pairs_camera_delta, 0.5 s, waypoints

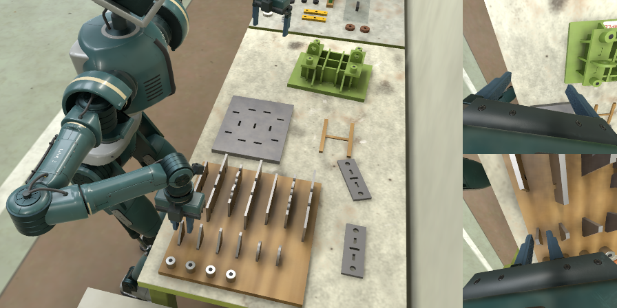R -121 181 1187, -1 70 72, 97 18 -17, 26. L 135 -439 1637, -1 70 72, 81 42 -40, 110. Base. Camera 1875, 0 -70 -71

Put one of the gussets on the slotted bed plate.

R: position x=+0 y=+0 z=+0 rotation rx=+0.0 ry=+0.1 rz=-0.1 grip=-26 | L: position x=+0 y=+0 z=+0
